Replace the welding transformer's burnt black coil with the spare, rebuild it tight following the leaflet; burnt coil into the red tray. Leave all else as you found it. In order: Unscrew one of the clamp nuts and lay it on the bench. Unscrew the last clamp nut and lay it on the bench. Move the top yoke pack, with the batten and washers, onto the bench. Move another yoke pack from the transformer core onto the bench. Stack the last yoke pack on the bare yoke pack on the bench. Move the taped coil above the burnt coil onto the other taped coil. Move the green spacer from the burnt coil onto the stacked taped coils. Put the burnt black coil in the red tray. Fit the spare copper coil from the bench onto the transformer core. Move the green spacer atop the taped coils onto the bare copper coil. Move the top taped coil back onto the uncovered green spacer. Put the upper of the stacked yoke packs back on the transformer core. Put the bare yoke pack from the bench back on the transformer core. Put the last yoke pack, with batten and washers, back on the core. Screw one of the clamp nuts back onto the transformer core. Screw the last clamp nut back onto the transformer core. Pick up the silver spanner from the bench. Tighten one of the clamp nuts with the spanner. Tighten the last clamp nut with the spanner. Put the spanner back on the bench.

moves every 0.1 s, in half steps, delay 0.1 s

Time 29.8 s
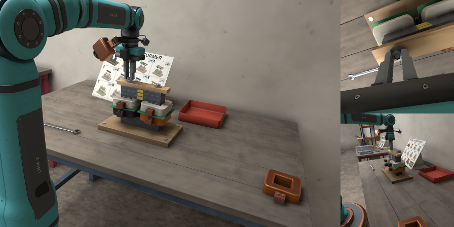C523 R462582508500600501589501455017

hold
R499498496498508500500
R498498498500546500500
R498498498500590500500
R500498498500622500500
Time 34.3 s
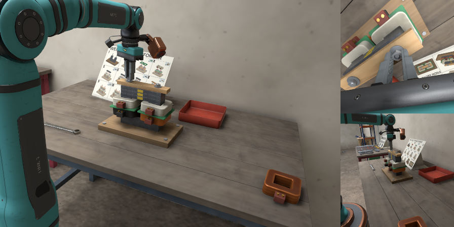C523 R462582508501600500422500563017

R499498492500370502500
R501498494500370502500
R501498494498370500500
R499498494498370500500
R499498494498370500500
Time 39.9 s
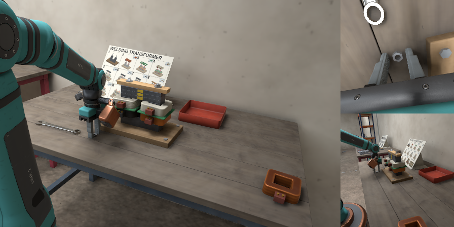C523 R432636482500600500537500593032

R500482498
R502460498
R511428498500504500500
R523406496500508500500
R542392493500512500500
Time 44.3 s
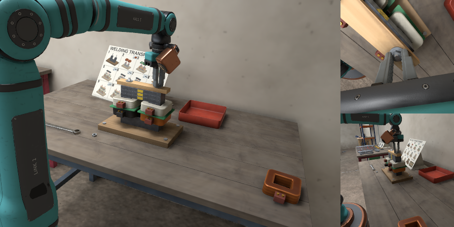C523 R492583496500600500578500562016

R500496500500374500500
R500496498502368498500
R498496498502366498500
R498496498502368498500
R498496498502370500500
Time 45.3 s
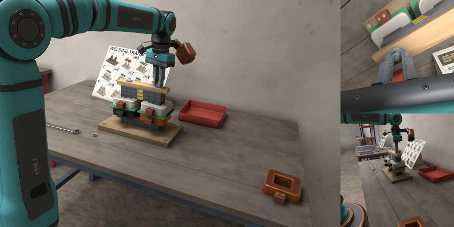C523 R492583497500600499417500556016

R501496496500370500500
R501496496500370500500
R501496496500370500500
R501496496500368500500
R501496496500368500500
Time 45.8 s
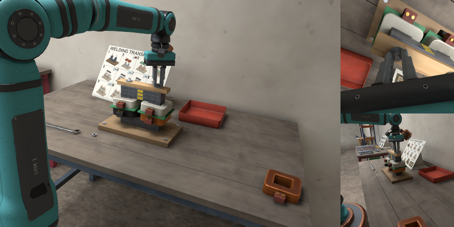C523 R492583497500600500409500459016

R501496496500368500500
R503496496500370500500
R503496496500370500500
R503496496498370500500
R502496498498370500500
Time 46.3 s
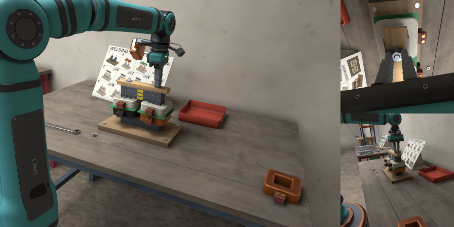C523 R492583496500600501498501400016

R502496498498370500500
R502496498500376500500
R502496498500414500500
hold
R502498498500490498500
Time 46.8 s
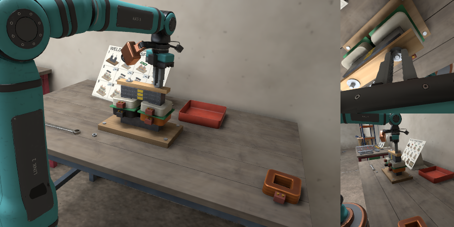C523 R492583496500600500575501434016

hold
hold
R500498498500500500500
hold
hold
hold
R498498498500500500500
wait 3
R500498498500500500510
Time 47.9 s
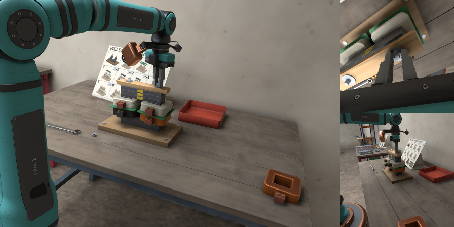C523 R492583496500600500577501436016

R500498498500502500508
R502496498500504498500
hold
R500498500500508498500
R498498500500546500500
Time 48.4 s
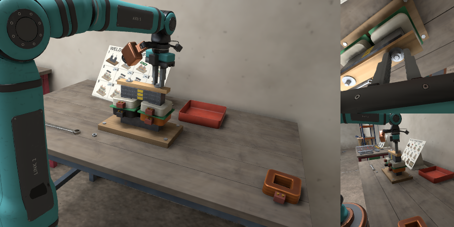C523 R492583496500600500576500435024

R498498500500590500500
R498498498500622500500
R498498498500632500500
R500498498500634500500
R500498498502634500500
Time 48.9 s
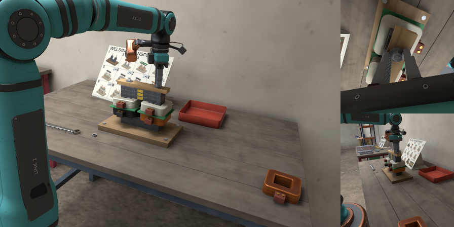C523 R492583496500600499511499401024

R500498498502632500500
R498498498502632500500
R498496498500632500500
R498498498500634500500
R498498498500632498500
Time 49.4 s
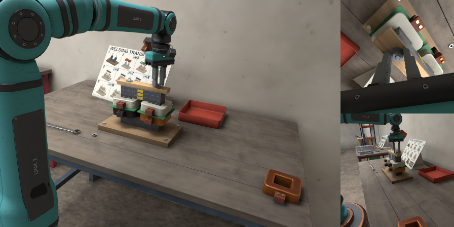C523 R492583496499600499414499449024

R498498498500632498500
R498498498500632498500
R498498498500634500500
R498498498500634500500
R498496500500632500500
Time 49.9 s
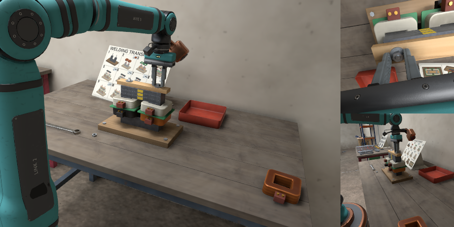C523 R492583496499600500413499548024

R500498500500632498500
R500498500500632498500
R498498498498634500500
R498498498498634500500
R498498498498632500500
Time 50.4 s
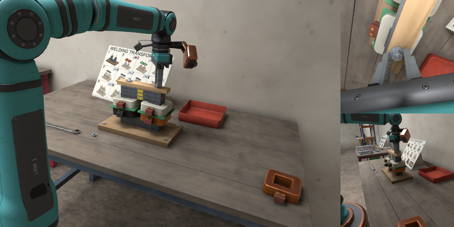C523 R492583496499600500498500600024

R500498498500632500500
R498496498500632500500
R500498498500634500500
R498498500500630500500
R500498500500596500500
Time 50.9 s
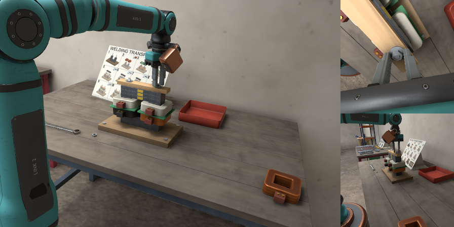C523 R492583496500600500579500562024

R498498500500550500488
hold
R498498498500502502500
hold
R500498498500496500500
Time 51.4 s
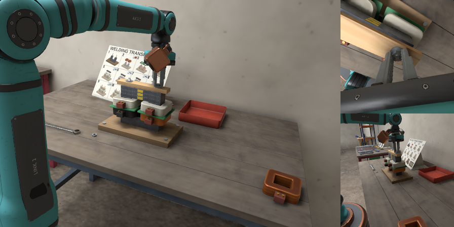C523 R492583496500600500595500533017

R500498498500460500500
R500498498500416500500
R500498498500382500500
R500498498500370498500
R500498498502368498500
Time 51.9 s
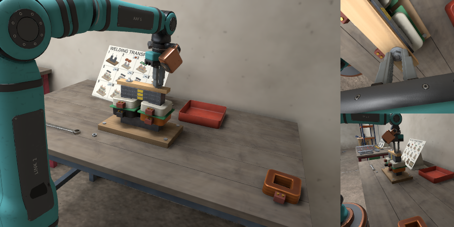C523 R492583496499600500566501575017

R500498498502366498500
R500498498502366500500
R500498498500368498500
R500498498502368498500
R500498498502368498500
